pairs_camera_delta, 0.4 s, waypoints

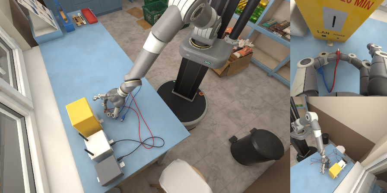R -237 84 858, -63 59 50, -52 -80 29, 4, tips 0 -16 158, 30 94 176, 0 11 161, -30 96 176. Camera 1561, 0 -55 -84

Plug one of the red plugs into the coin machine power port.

position x=-20 y=+17 z=-2 rotation rx=+0.0 ry=-0.2 rz=-0.5 grip=-4 thumb thumb_x=+0 thumb_y=+8 thumb_z=-4 index index_x=+0 index_y=+0 index_z=+0 middle middle_x=+0 middle_y=-12 middle_z=-7 ring ring_x=+0 ring_y=-2 ring_z=+1
